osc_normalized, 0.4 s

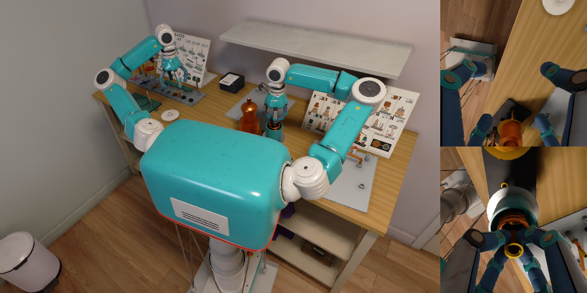R 373 -86 1108, 1 -1 -100, 25 -97 1, 14, tips 0 -13 123, 13 0 123, 0 14 123, -14 0 123. L 394 382 1177, 0 0 -100, 57 82 0, 80, tips 0 47 123, 47 0 123, 0 -46 123, -47 0 123. Base. Camera -469 -287 1798, 63 35 -70, 41 -91 -8

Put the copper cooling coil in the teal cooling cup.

[0.005, 0.002, -0.064, 0.000, 0.000, 0.000, 0.99, 0.000, 0.000, 0.000, 0.000, 0.000, 0.000, 0.000, 0.000, 0.000, 0.000, 0.000, 0.000, 0.000, 0.000, 0.000, 0.000, 0.000, 0.000, -0.27, 0.000, 0.000, 0.000, 0.000, 0.000, 0.000, 0.000, 0.000, 0.000, 0.000, 0.000, 0.000, 0.000, 0.000, 0.000]
